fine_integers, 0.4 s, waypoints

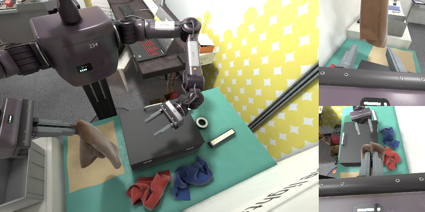R 512 -147 497, 16 75 -64, 98 -21 0, 3. L 526 86 294, -2 -98 -22, -100 2 -1, 60. Base. Camera 764 -74 848, -46 35 -82, 55 83 6
51223,-14742,49701,-19069,-15365,-8867,337,52619,8612,29441,13491,-13917,10936,5993,0,0,0

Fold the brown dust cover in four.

52342,-15001,51017,-19079,-15352,-8864,0,52035,7349,29323,14993,-12187,12884,5993,-8,-12,4
